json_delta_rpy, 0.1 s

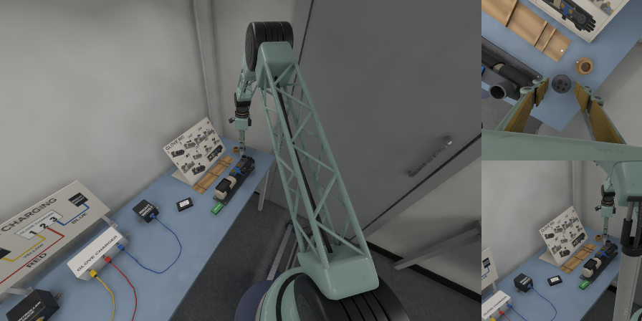R 956 -51 124, -1 0 -100, 95 -33 -1, 72. Base. Head -14 44. Camera 61 190 857, 70 -18 -69, -25 -97 0

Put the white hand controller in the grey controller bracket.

{"arm": {"position": {"x": 0.0, "y": 0.1, "z": -6.5}}}
